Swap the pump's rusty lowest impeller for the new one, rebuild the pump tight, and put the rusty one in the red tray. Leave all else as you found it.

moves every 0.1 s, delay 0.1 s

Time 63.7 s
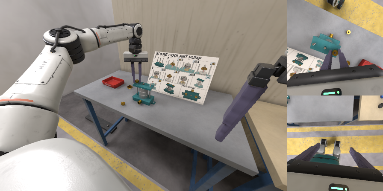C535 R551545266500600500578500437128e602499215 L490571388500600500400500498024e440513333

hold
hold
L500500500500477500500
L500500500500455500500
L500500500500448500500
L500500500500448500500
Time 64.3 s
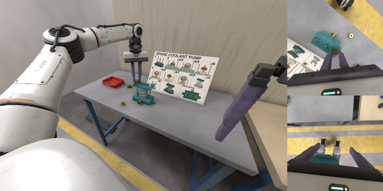C535 R551545266500600500578500437128e602499215 L490571388500600500406500465024e440512333

L500500500500447500500
L500500500500447500500
L500500500500447500500
L500500500500447500500
L500500500500447500500
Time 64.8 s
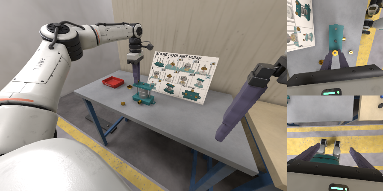C535 R551545266500600500578500437128e602499215 L490570388500600500479500402024e440510332

L500500500500447500500
L500500500500447500500
L500500500500447500500
L500500500500447500500
L500500500500448500500
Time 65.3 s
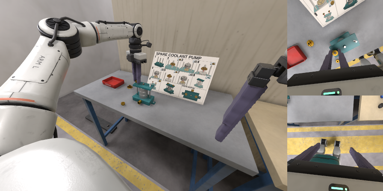C535 R551545266500600500578500437128e602499215 L490570388500600500578500437024e442507330

L500500500500448500500
L500500500500447500500
L500500500500447500500
L500500500500447500500
L500500500500447500500
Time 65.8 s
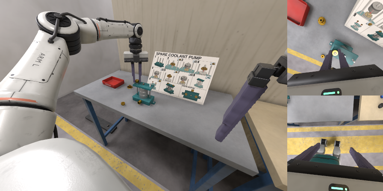C535 R551545266500600500578500437128e602499215 L490570388500600500598500521024e443504329

L500500500500447500500e501499499
L500500500500447500500e498503501
L500500500500447499500
L500500500500447499500e499500500
L500500500500448500500
